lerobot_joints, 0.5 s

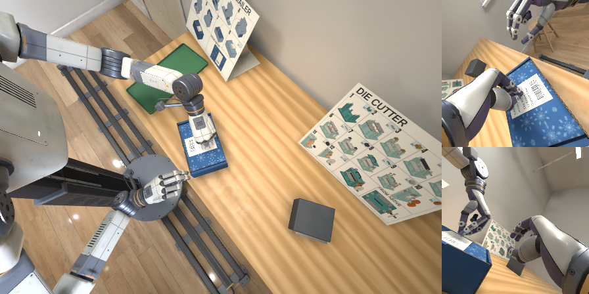R joints -30 40 -40 115 68 67 -57, 353 -222 138, 92 -9 -38, 38 -3 93, 20, tips 15 29 124, 24 65 125, 6 65 125, -10 40 66, -21 39 60. L joints 38 5 -54 83 -121 75 135, 460 -109 95, 0 0 -100, 12 99 0, 0, tips 15 -44 122, 25 -51 126, 5 -50 126, -10 -41 60, -22 -41 55. Torso joints 800. Base. Camera 460 -390 798, 7 31 -95, 91 -42 -7
{"right_j1.pos": -29.9, "right_j2.pos": 40.2, "right_j3.pos": -39.5, "right_j4.pos": 114.7, "right_j5.pos": 68.2, "right_j6.pos": 67.0, "right_j7.pos": -56.6, "right_grip.pos": 21, "right_thumb_x.pos": 15.2, "right_thumb_y.pos": 29.3, "right_thumb_z.pos": 123.8, "right_index_x.pos": 23.6, "right_index_y.pos": 64.7, "right_index_z.pos": 125.0, "right_middle_x.pos": 6.2, "right_middle_y.pos": 64.6, "right_middle_z.pos": 125.0, "right_ring_x.pos": -9.9, "right_ring_y.pos": 40.4, "right_ring_z.pos": 65.8, "right_little_x.pos": -21.1, "right_little_y.pos": 39.0, "right_little_z.pos": 59.7, "left_j1.pos": 38.3, "left_j2.pos": 5.4, "left_j3.pos": -53.9, "left_j4.pos": 82.7, "left_j5.pos": -120.7, "left_j6.pos": 74.6, "left_j7.pos": 135.3, "left_grip.pos": 0, "left_thumb_x.pos": 14.9, "left_thumb_y.pos": -43.7, "left_thumb_z.pos": 122.3, "left_index_x.pos": 24.8, "left_index_y.pos": -50.6, "left_index_z.pos": 125.9, "left_middle_x.pos": 4.5, "left_middle_y.pos": -50.3, "left_middle_z.pos": 125.5, "left_ring_x.pos": -10.0, "left_ring_y.pos": -41.2, "left_ring_z.pos": 60.1, "left_little_x.pos": -21.9, "left_little_y.pos": -40.6, "left_little_z.pos": 55.0, "t1.pos": 800.0, "forward.pos": 0.0, "left.pos": 0.0, "turn_left.pos": 0.0}

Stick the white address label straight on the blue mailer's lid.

{"right_j1.pos": -29.8, "right_j2.pos": 39.7, "right_j3.pos": -39.6, "right_j4.pos": 114.4, "right_j5.pos": 67.8, "right_j6.pos": 67.4, "right_j7.pos": -56.8, "right_grip.pos": 21, "right_thumb_x.pos": 15.3, "right_thumb_y.pos": 29.7, "right_thumb_z.pos": 123.8, "right_index_x.pos": 23.6, "right_index_y.pos": 64.2, "right_index_z.pos": 124.9, "right_middle_x.pos": 6.2, "right_middle_y.pos": 64.2, "right_middle_z.pos": 125.1, "right_ring_x.pos": -10.0, "right_ring_y.pos": 40.5, "right_ring_z.pos": 65.9, "right_little_x.pos": -21.2, "right_little_y.pos": 39.1, "right_little_z.pos": 59.4, "left_j1.pos": 36.2, "left_j2.pos": 6.8, "left_j3.pos": -54.7, "left_j4.pos": 85.8, "left_j5.pos": -121.8, "left_j6.pos": 74.2, "left_j7.pos": 136.8, "left_grip.pos": 0, "left_thumb_x.pos": 14.9, "left_thumb_y.pos": -44.7, "left_thumb_z.pos": 121.8, "left_index_x.pos": 24.7, "left_index_y.pos": -49.8, "left_index_z.pos": 125.5, "left_middle_x.pos": 4.6, "left_middle_y.pos": -49.9, "left_middle_z.pos": 125.0, "left_ring_x.pos": -10.4, "left_ring_y.pos": -41.5, "left_ring_z.pos": 59.6, "left_little_x.pos": -21.5, "left_little_y.pos": -40.6, "left_little_z.pos": 55.2, "t1.pos": 800.1, "forward.pos": -0.1, "left.pos": 0.1, "turn_left.pos": 0.0}
